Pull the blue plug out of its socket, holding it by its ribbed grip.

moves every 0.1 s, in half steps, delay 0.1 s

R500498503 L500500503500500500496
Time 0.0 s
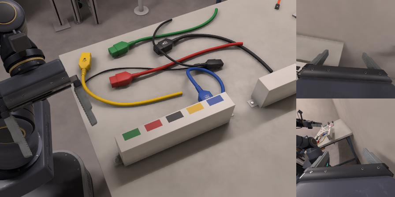C554 R369627229591529530523525406110e302568276 L460615312544547423414499450110e364575325

L509502514501500501500
L526506531503502503489
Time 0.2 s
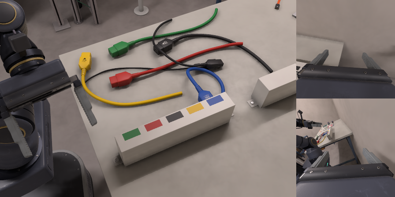C554 R369627229591529531523525406110e302568276 L461615313544547424414499450110e365574326

L546512554506502502500
L562518571509502505484
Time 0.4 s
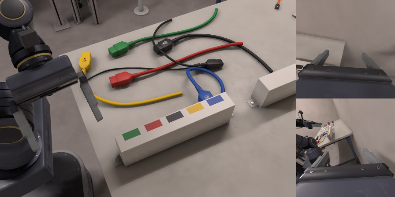C554 R369627229591529531523525406110e302568276 L465617318543549424413499450099e372568331

L572522582510504506500
L575524585513504506492e622446549
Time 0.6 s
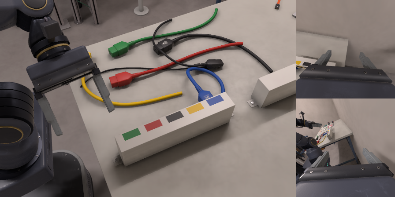C554 R369627230591529531523525406110e302568276 L473619327540553425412498452092e385560338

L573524583513504506500e621460538
L576526583512502505492e624472535
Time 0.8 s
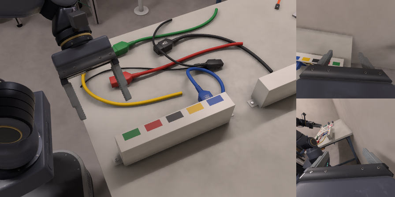C554 R369627230591529531523525406110e302568276 L481621335537558427412499453084e398556342

L576528583512502505500
L576528580512504505493
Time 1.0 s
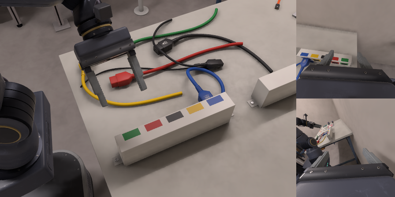C554 R369627230591529531523525406110e302568276 L490625344535561429411499454076e412554345

L576530578512504505500
L576532578512502505493
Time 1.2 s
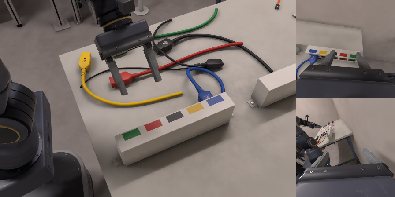C554 R369627230591529531523525406110e302568276 L498628352533565432410499456069e426554348

L575534575512502505500
L578538572513502503500
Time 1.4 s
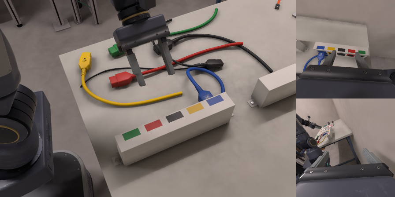C554 R369627230591529531523525406110e302568276 L507632360530569434410499457062e440557349

L579544565513504503500
L580552560512504505500
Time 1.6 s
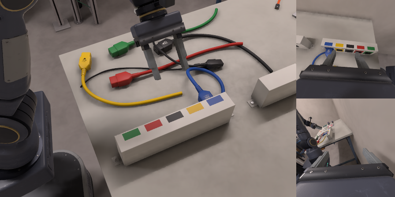C554 R369627230591529530523525406110e302568276 L515637367528573437409499459062e453562350

L572558545510502504500
L563560526510502504500
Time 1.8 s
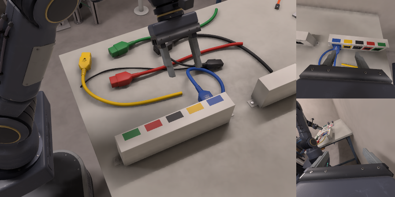C554 R370627230591529530523525406110e302568276 L523643372526576440408499460062e464568351

L546554506509502502500
L528542490506500500500
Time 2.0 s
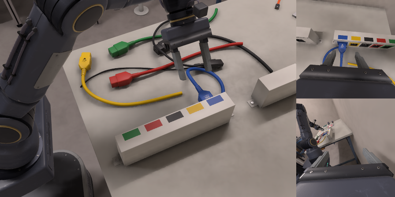C554 R370627230591529530523525406110e302568276 L529650373524578442408499461062e470573351

L512524489504500498500
hold
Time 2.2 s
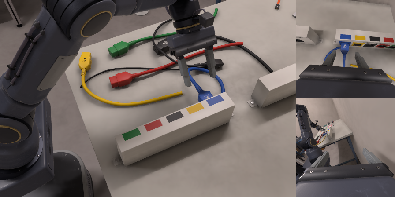C554 R370627230591529530523525406110e302568276 L531653372524579443408500461062e471573351

hold
hold
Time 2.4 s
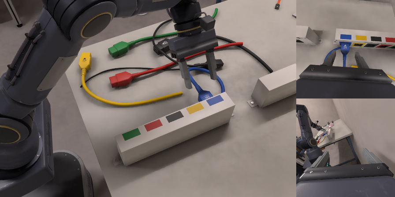C554 R370627230591529530523525406110e302568276 L531653372524579443408500461062e471573351

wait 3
L496496502
hold
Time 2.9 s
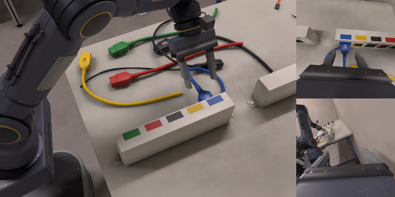C554 R370627230591529531523525406110e302568276 L531653372524579443408500461062e471573351

hold
L500502500500500500494
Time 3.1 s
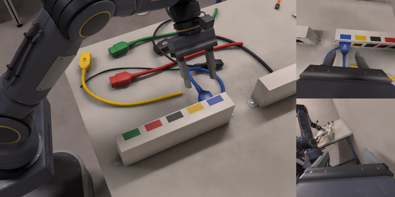C554 R370627230591529530523525406110e302568276 L531653372524579443408500461062e471573351

L504512493
L507524483500498500484
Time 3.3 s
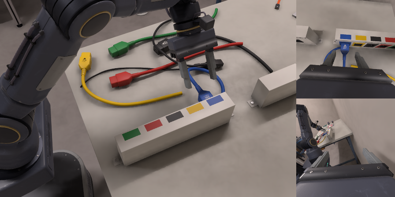C554 R370627230591529530523525406110e302568276 L531654371524579443408500461062e471573351

L511534475
L514540469499498501500
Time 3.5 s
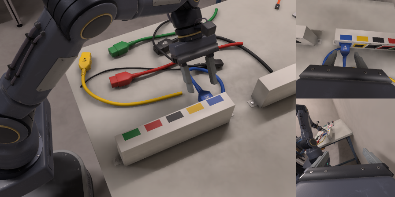C554 R370627230591529530523525406110e302568276 L532657368524579444408500460045e472574350

L513536474
L507524483500498500500
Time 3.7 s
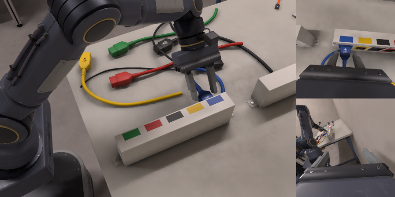C554 R370627230591529530523525406110e302568276 L534662365524579443408499460046e474575349

L502512491
hold
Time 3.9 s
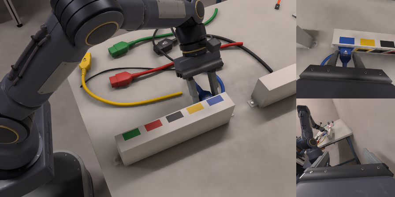C554 R370627230591529530523525406110e302568276 L534664364525579444409499459046e474576349

hold
L499498501500500500460
L499498501500500500460
L497498500500500500460
hold
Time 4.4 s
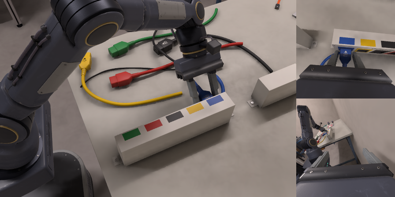C554 R370627230591529530523525406110e302568276 L535664364524579444409499459046e474576349

hold
L496498502499500499466
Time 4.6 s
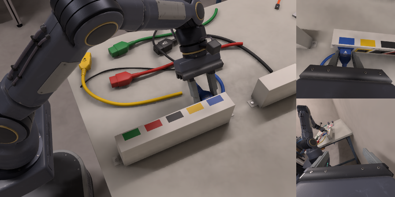C554 R370627230591529530523525406110e302568276 L535664364525579444409500459033e474576349

hold
hold
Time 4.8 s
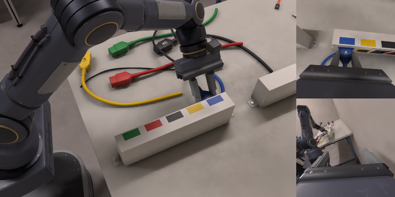C554 R370627230591529531523525406110e302568276 L535664364525579444409500459033e474576349

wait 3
L492498509
L490498518
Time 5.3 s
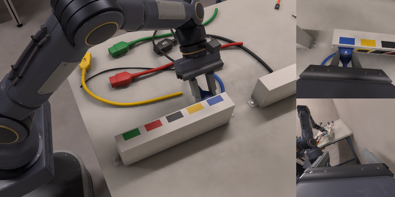C554 R370627230591529530523525406110e302568276 L535664364525579444409500459033e474576349

L486496525
L482496532
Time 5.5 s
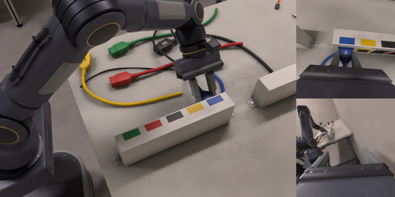C554 R370627229591529530523526406110e302568276 L535664364525578443409500459033e475576349

L478496540
L473496548503502503500
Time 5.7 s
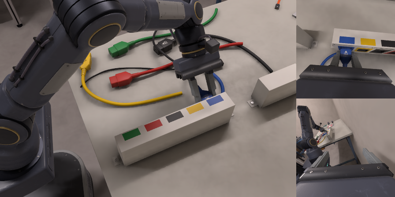C554 R370627229591529530523526406110e302568276 L534664365526578442409500459033e475576350

L467498546503510503500
L470500522501520501500
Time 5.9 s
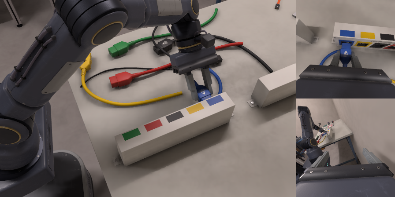C554 R370627230591529531524525406110e302568276 L530664372523578442408499462033e476577352

L473506500500526500500
L472512499500528500500
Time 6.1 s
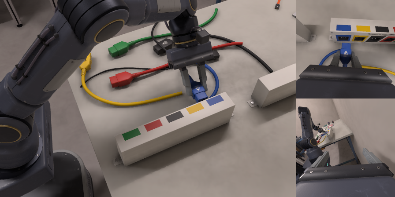C554 R370627230591529531523525406110e302568276 L528664372518579441404500471033e477578353

L476512497500524500500
L483510498500518500500
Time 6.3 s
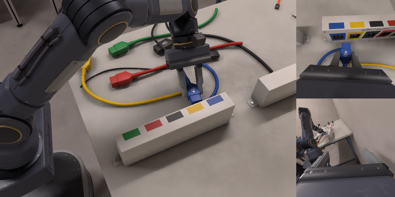C554 R370627230591529530523525406110e302568276 L525666371512579439402500480033e478580353

L489506501500510500500
L495502503
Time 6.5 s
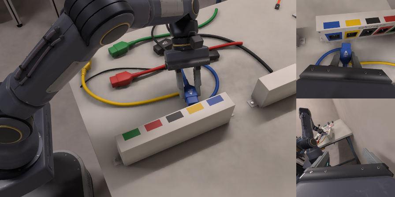C554 R370627230591529530523525406110e302568276 L524667371509579439401500484033e478580353

hold
hold
hold
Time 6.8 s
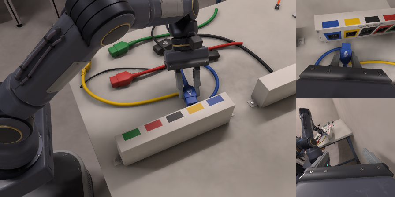C554 R370627230591529530523525406110e302568276 L524667371509579439401500484033e478580353

L499502501
L499506501
L499508501
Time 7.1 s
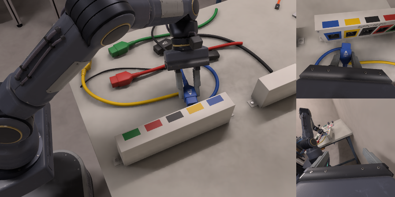C554 R370627230591529530523525406110e302568276 L524668371509579439401500484033e479581354

L497508500
L497508500
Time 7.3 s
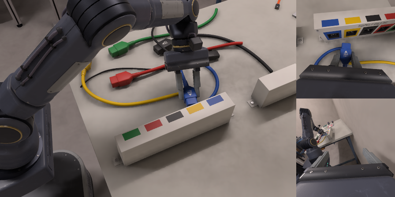C554 R370627230591529531523525406110e302568276 L524669371509579439401500484033e479581354

L499508501
L499506501
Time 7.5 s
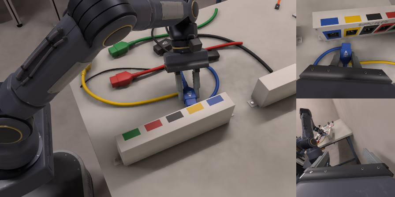C554 R370627230591529531523525406110e302568276 L524669371510579439401500484033e479581354

L499498501
hold
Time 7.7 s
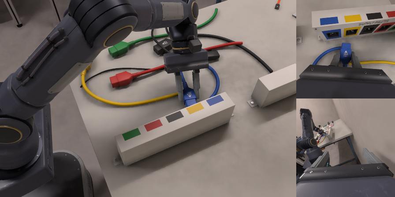C554 R369627230591529530523525406110e302568276 L524670371510579439401500484033e479581354

hold
hold
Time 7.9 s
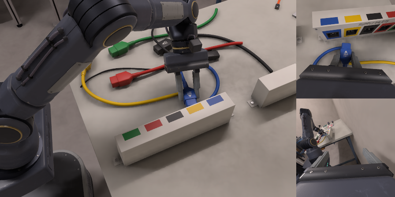C554 R370627230591529531523525406110e302568276 L524669371510579439401500484033e479581354

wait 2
L499498501500500500517
hold
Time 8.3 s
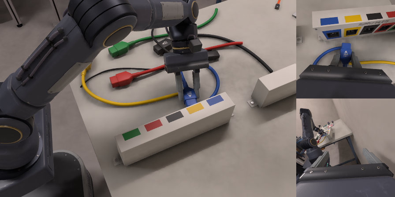C554 R370627230591529530523525406110e302568276 L524669371510579439401500484033e479581354

hold
hold
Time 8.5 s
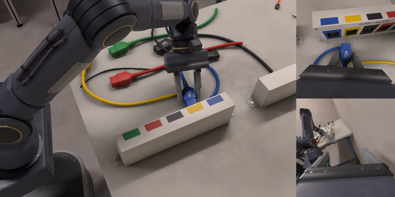C554 R370627230591529530523525406110e302568276 L524669371510579440401500484050e479581354

L497496503499502499504
L496482510
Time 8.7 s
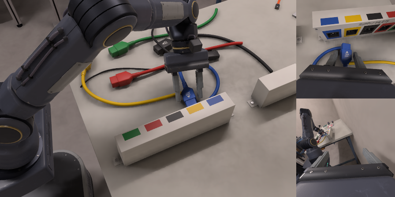C554 R370627230591529531523525406110e302568276 L524669371509579439401500485054e479581354

L494466522500500500507
L494446534
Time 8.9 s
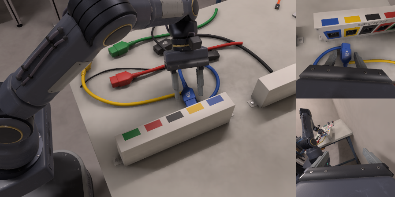C554 R370627230591529531523525406110e302568276 L524666373509579439401500485061e478580354

L493436542500500500507
L490430545
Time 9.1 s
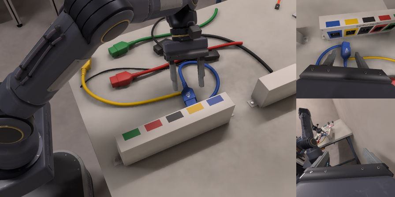C554 R370627230591529531523525406110e302568276 L523659378509579439401500484068e477579356

L490432542
L492438539
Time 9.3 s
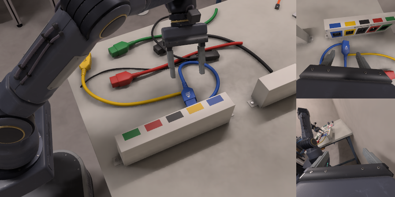C554 R370627230591529531523525406110e302568276 L522652382509579439401500485068e476578357

L492446536
L495458527
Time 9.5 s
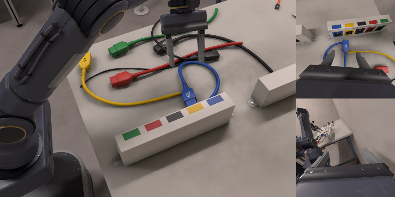C554 R370627230591529531523525406110e302568276 L522646386509579439401500485068e475578359

L497470519500500500503
L498484509
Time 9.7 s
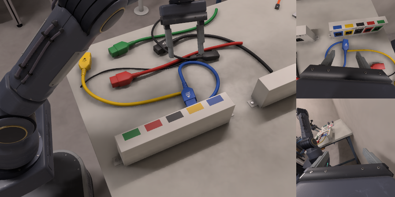C554 R370627230591529531523525406110e302568276 L521642388509579440401500485068e475578360

hold
hold
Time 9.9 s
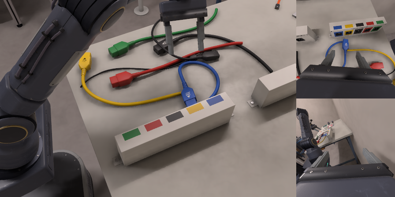C554 R370627230591529531523525406110e302568276 L521642389509579439401500485071e475578360

hold
hold
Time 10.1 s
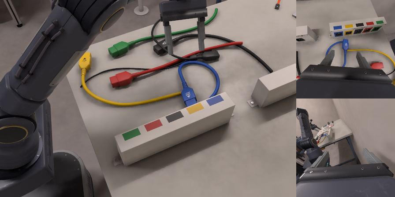C554 R370627230591529531523525406110e302568276 L521642389509579439401500485071e475578360

hold
hold
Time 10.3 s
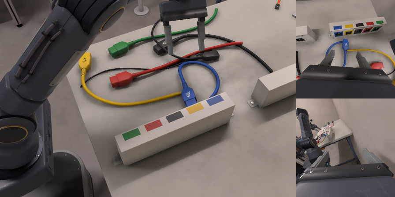C554 R370627230591529530523525406110e302568276 L521642389509579439401500485071e475578360

hold
hold
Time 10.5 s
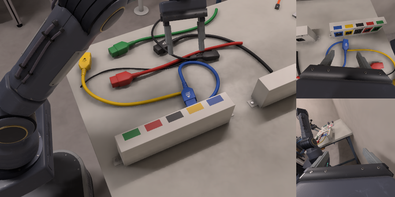C554 R370627230591529530523525406110e302568276 L521642389509579439401500485071e475578360

hold
hold
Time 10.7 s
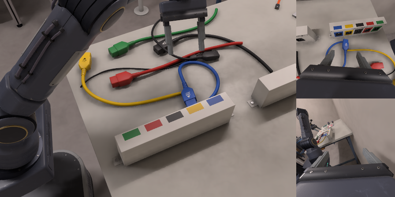C554 R370627230591529530523525406110e302568276 L521642389509579439401500485071e475578360

done
